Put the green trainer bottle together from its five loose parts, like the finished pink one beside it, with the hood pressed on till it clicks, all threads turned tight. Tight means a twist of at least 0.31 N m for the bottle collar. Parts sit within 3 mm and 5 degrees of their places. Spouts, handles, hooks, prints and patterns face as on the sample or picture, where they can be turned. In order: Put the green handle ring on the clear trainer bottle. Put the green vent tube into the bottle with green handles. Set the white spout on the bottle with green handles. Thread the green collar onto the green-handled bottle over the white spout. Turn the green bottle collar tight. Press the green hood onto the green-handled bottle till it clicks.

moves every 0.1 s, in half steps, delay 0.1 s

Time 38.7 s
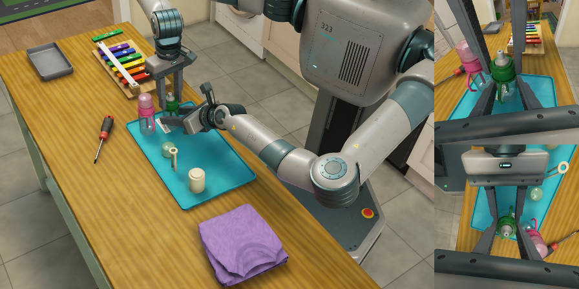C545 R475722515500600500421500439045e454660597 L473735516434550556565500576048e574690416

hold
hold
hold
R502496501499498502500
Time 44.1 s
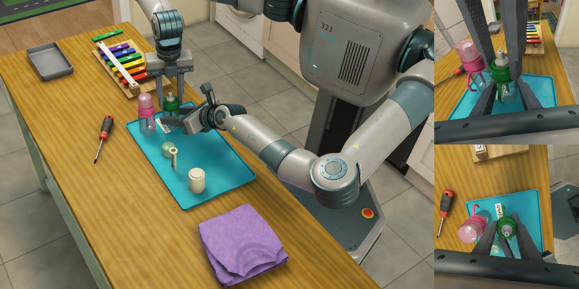C545 R475723514500600500599500512045e453660596 L473735516434550556565500576048e574690416

R503498499498636499500e499498502
R503498499498638499500
R504498500500636500500
R504498500500626500500
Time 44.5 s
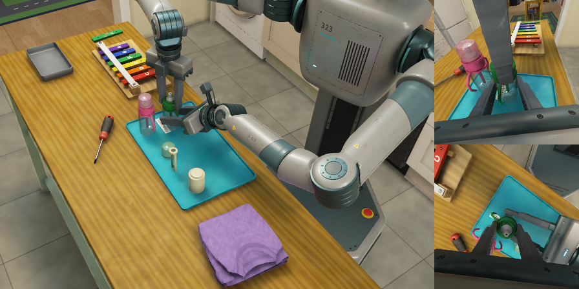C545 R475723514500600500578500438045e454660596 L473735516434550556565500576048e574690416

R504498500500614500500
R504498500498592499500e499498502
R503498499498574499500
R503498499498546499500
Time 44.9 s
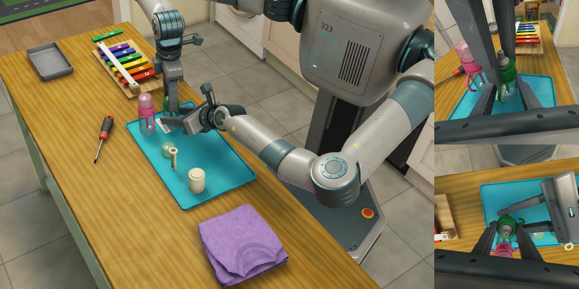C545 R475723514499600500524500403046e453660596 L473735516435550557566500575048e574689416

R503498499500524500500
hold
hold
hold
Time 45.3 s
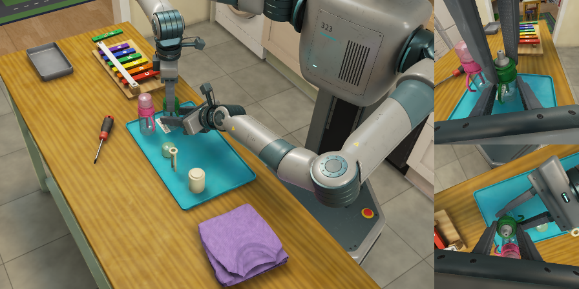C545 R475723514500600500506500400045e453660596 L473735516435550557566500575048e574688416

R503498499498504499513 L500498500500496500520
hold
hold
hold
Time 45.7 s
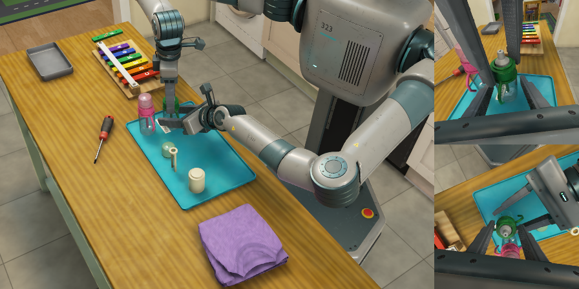C545 R475723514500600499504499400058e454660596 L473735516435550557566500575068e574689416

R502494501 L503496497
R504478502 L513490491
R503456499500496500503 L527480479
R504430491500478500500 L544464465
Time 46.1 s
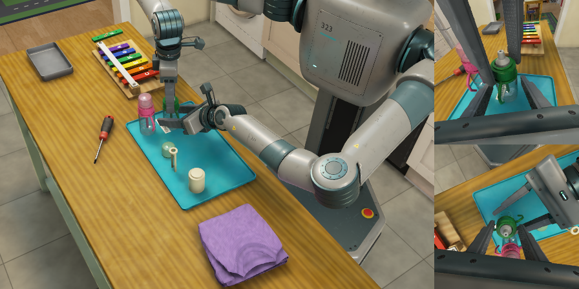C545 R475722514500600499503499400058e454660596 L473735516434550556565500576068e574690416

R503416479500454500500 L559448452
R503428460502428501500 L570426442
R502454442502408501500e483478431 L576408438
R504486429501396503500 L576396438
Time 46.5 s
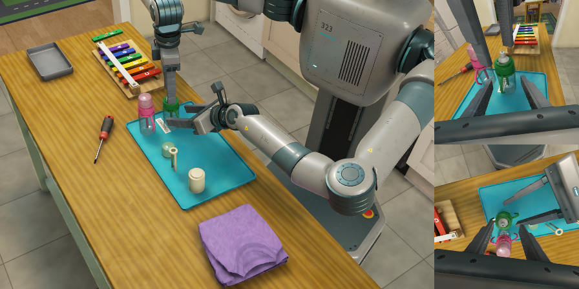C545 R475710511500600499525499403061e452656592 L481727509434550556565500576068e582685407

R502510428499388502500 L576390440e567392434
R503528431499386502500 L575386442e571382440
R502538437500384500500 L575384442
R503548440499384502500 L575384442
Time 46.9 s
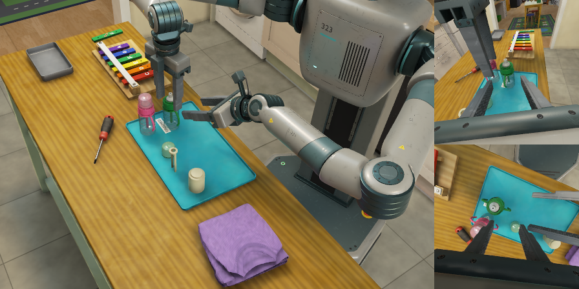C545 R475710500500600500576500436061e450655580 L494710498434550556565500576068e593670396

R503554444499384502500 L575384442
R503564449499388502500 L575384442
R503570455499396502500 L574384444
R502568466500420500500 L571390446
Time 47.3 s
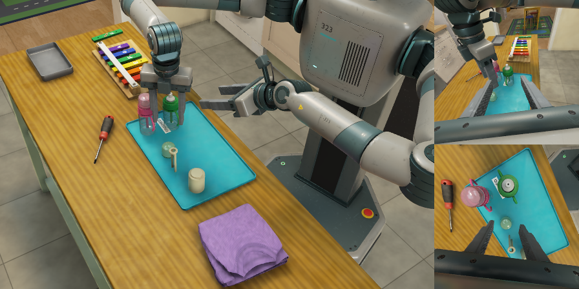C545 R475719490500600500600500497061e449660570 L506691488434550556565500576068e608650389

R503556479500446500500 L565400453
R502534490 L552420462
R502516496497488501500 L539442472e560468494
L523466484e535484496
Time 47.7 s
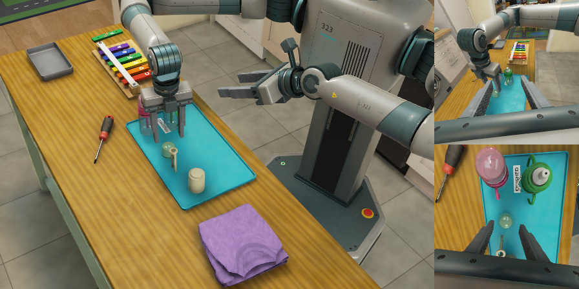C545 R475729486500600500595500532061e449665566 L515676480434550556565500576068e625634386

Le513494500
L504494500
hold
hold
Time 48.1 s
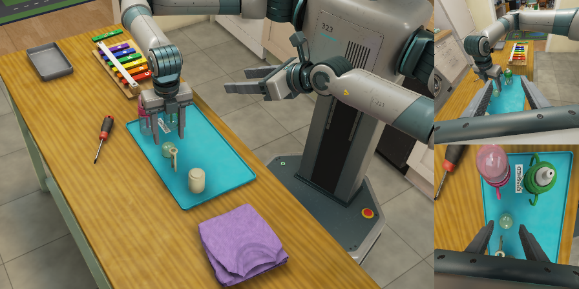C545 R475730485500600500594500535061e449666566 L519670477434550556565500576068e629631386

R500512500e501498494
R499528502e501508498
R497546501
R499554502
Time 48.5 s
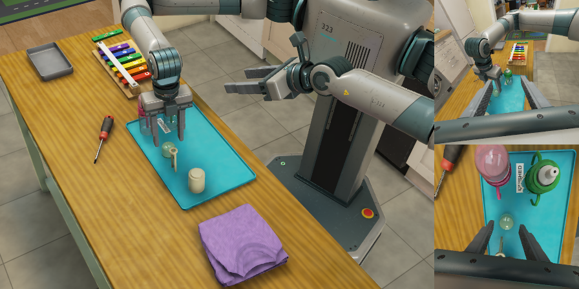C545 R475733485500600500594500535061e449666566 L519670477434550556565500576068e629632386

R502550501
R502540501502500501486
R502522501
hold
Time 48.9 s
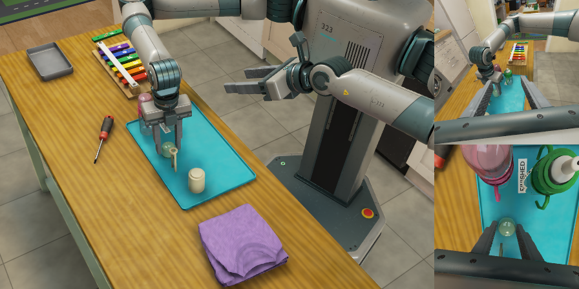C545 R474741485500600500594500535047e449670566 L519670477434550556565500576068e629632386

hold
R502498501500500500490
hold
hold
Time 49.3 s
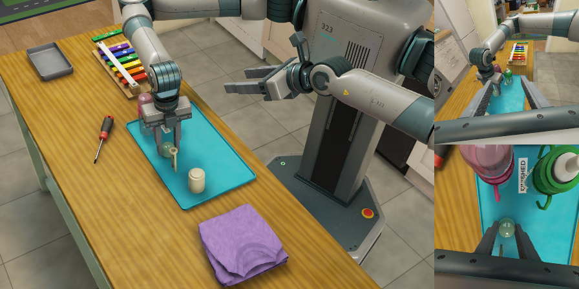C545 R474742485500600500594500535040e449671566 L519670477434550556565500576068e629632386

hold
R502478501
R504456502
R503420508
R503394521
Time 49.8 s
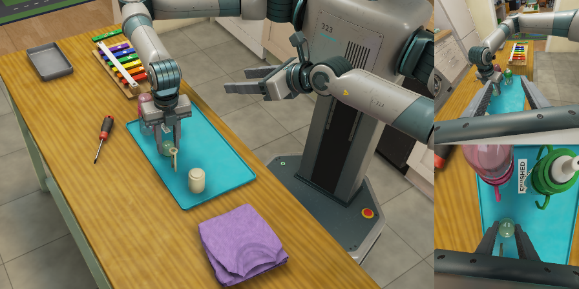C545 R474740485500600500594500535039e449670566 L519670477434550556565500576068e629632386

R503372541e498438534
R504368563
R502376587500500500500
R503392605
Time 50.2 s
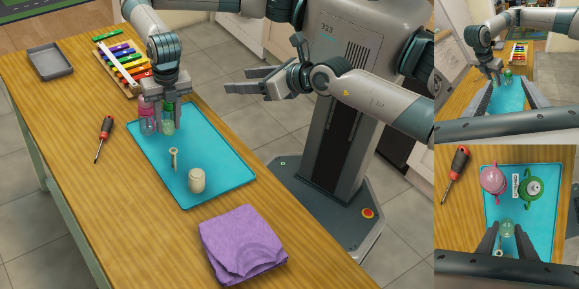C545 R475721491500600500594500535039e449661572 L519670477434550556565500576068e629632386

R503418609
R503446600
R503476576
R504498550
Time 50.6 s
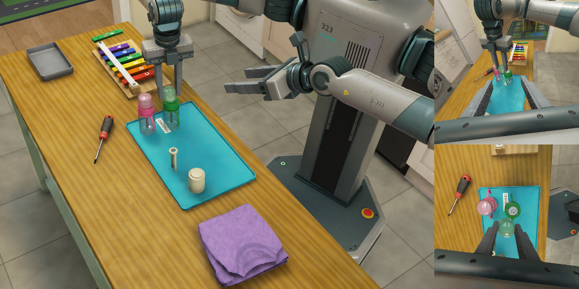C545 R475706508500600499594501535039e451655588 L519670478434550556565500576068e629632386

R504506526
hold
hold
hold
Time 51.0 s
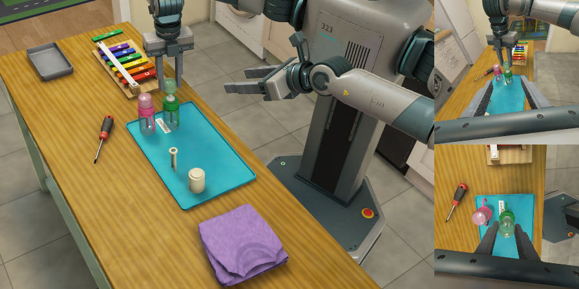C545 R475706514500600500594500535039e453655594 L519670477434550556565500576068e629632386

hold
R502512505492500499500
R501524507483500494500
R500534509476500491500
R501534507474500490500
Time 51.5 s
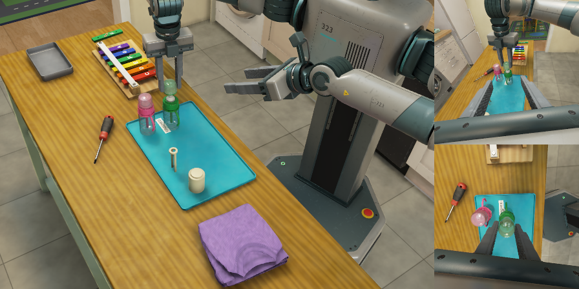C545 R475708515501600497594500535039e454656598 L519670477434550556565500576068e629632386

R500530504481500494500
R501524503488500497500
R503514499
R503506497
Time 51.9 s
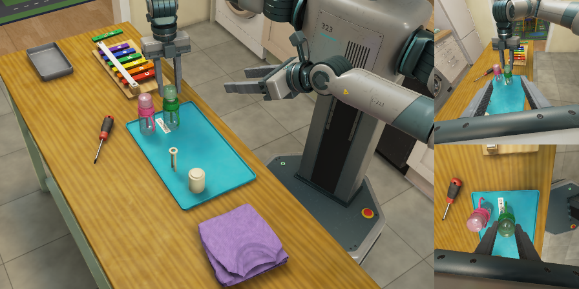C545 R475713516506599485594500535040e458659609 L519670478434550556565500576068e629632386

R504500495
R505500494
R504500495509500504500
R503502497517500506500
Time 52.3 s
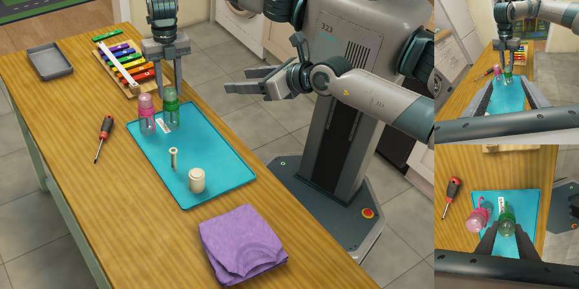C545 R475714515506599484594500535041e458659609 L519670477434550556565500576068e629632386

R503502497524500509500
R503502499524500509500
R502502501518500508500
R502500501511500505500
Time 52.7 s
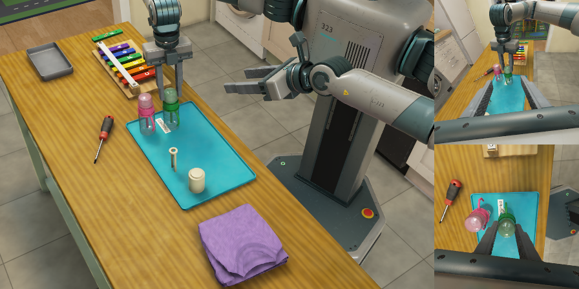C545 R475715515502600495594500535041e455659600 L519670477434550556565500576068e629632386

R503500503 L504498502
hold
hold
hold
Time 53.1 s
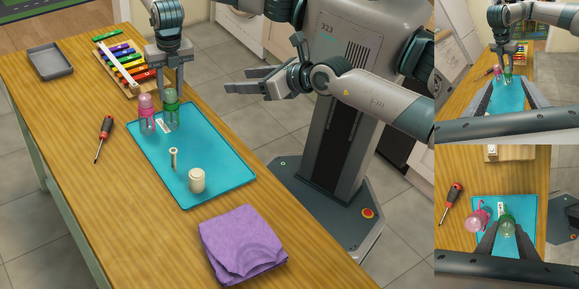C545 R475715515500600500594500535041e454659596 L519670477434550556565500576068e629632386

R503500499500500500490
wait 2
R502498501
hold
R502504501
R503508499
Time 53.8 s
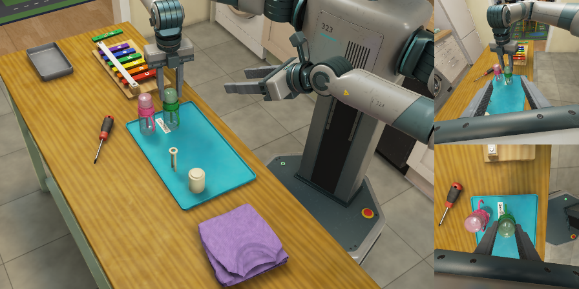C545 R475715515500600500594500535041e454659596 L519670477434550556565500576068e629632386

R502514501
R502520501
R502526501
R502532501e498506499
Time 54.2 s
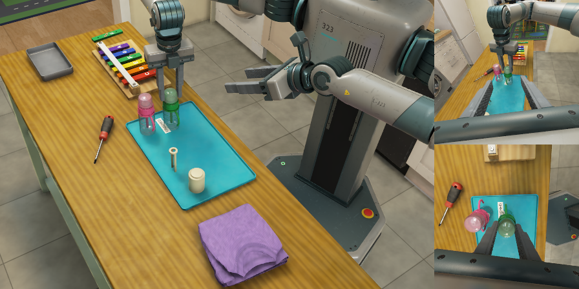C545 R475716515499600500594501535041e454659596 L519670477434550556565500576068e629632386

R502534501e500506500
R501536503
R501538503
R501536503
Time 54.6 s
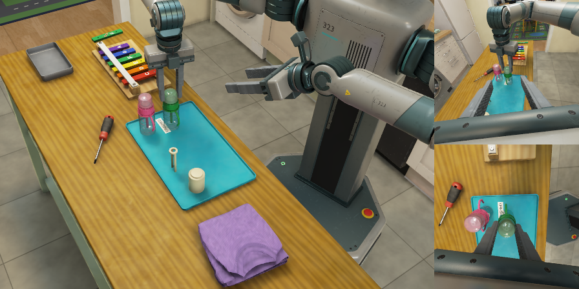C545 R475716515499600499594501535041e453659596 L520670477434550556565500576068e629632386

R501526503
R501516503
R501508503
R503498503
R503492503
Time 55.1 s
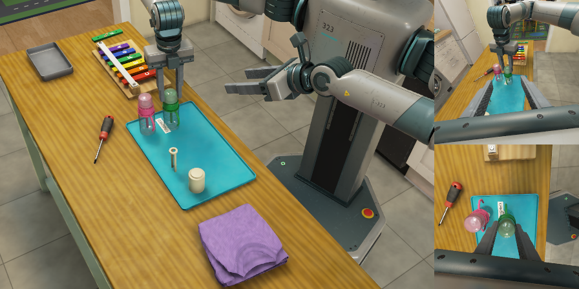C545 R475716514500600499594500535041e454659596 L519670477434550556565500576068e629632386

R503488503
R504484502
hold
R503490499
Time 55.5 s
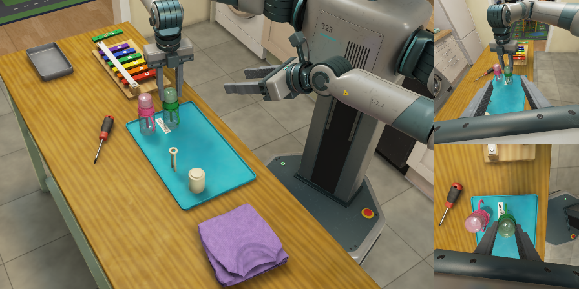C545 R475715515500600500594500535041e454659596 L519670477434550556565500576068e629632386

hold
hold
hold
R504502502
R504504500
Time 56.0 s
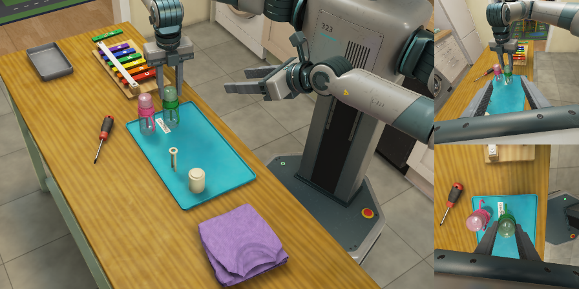C545 R475714515500600500594500535041e454658596 L519670477434550556565500576068e629632386

R504508500
R503508499
R502506501
R502502501500500500525
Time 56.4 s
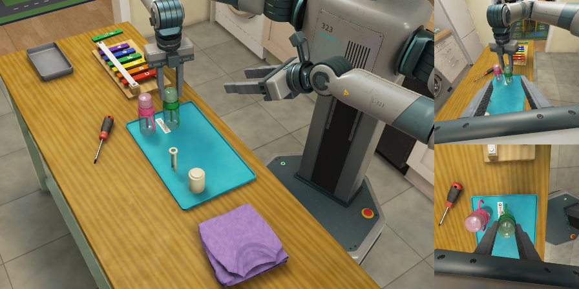C545 R475715515500600500594500535041e454659596 L519670477434550556565500576068e629632386

hold
hold
hold
R502496501
R502482501
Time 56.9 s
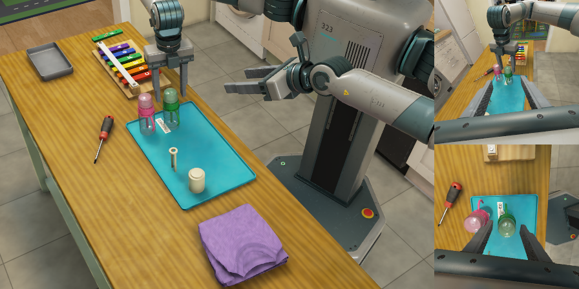C545 R475716515500600500594500535066e454659596 L519670477434550556565500576068e629632386

R502462501
R504434500
R510412502
R525396513
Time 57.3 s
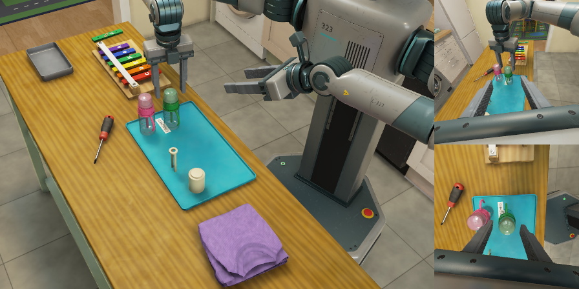C545 R475711515500600500594500535066e453657596 L519670477434550556565500576068e629632386

R543390526e501456494
R559396535e503452493
R562410537
R554430531
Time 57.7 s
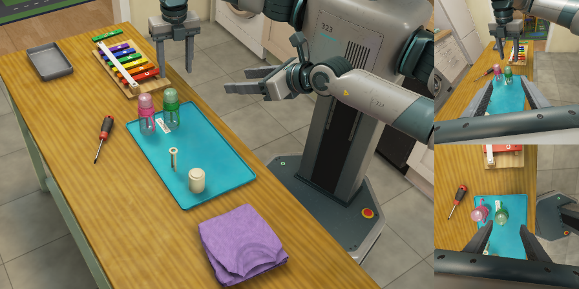C545 R480694518500600499594501535066e454651595 L519670477434550556565500576068e629632386

R540448523
R525468513
hold
hold
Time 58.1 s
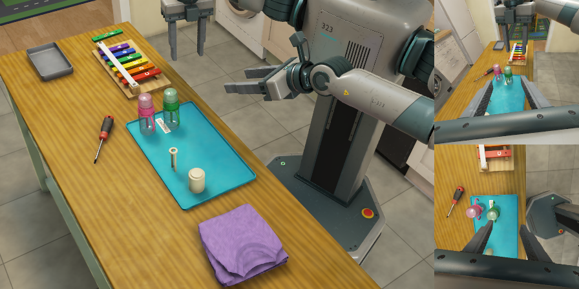C545 R487684522500600499594501535066e454646594 L519670477434550556565500576068e629632386

hold
hold
hold
hold
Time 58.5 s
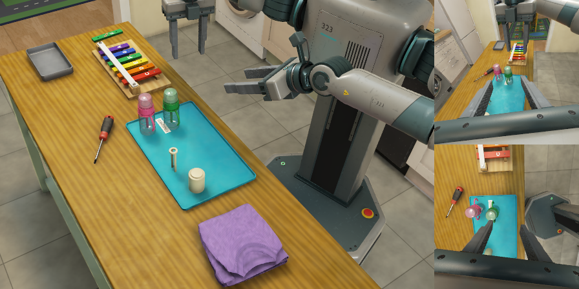C545 R488683523500600500594500535066e454645594 L519670477434550556565500576068e629632386

hold
hold
hold
hold
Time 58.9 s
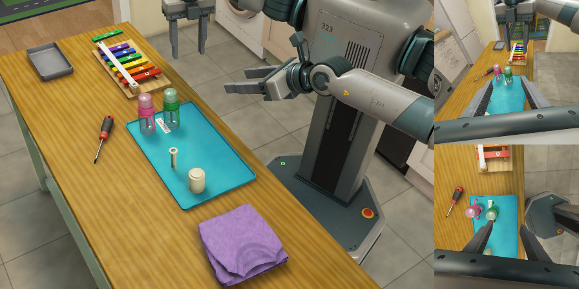C545 R488683523500600500594500535066e454645594 L519670477434550556565500576068e629632386

done
